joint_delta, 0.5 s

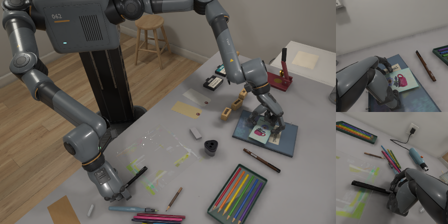R joints 75 2 -71 38 66 -45 33, 705 146 1, -12 14 -98, 91 42 -5, 0, tips 18 34 108, 25 54 109, 6 45 63, -14 43 57. L joints 14 96 -44 84 71 -27 79, 533 665 23, 26 -25 -93, -55 -83 7, 34, tips 18 -13 111, 27 -80 111, 6 -45 63, -14 -43 57. Torso joints 537. Camera 1054 288 696, -70 4 -72, 10 99 -5

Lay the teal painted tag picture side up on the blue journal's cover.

R500500501500500499500500t500499500i500501500m500500500r500500500 L495498500496482508517485t500495499i499505499m500500500r500500500
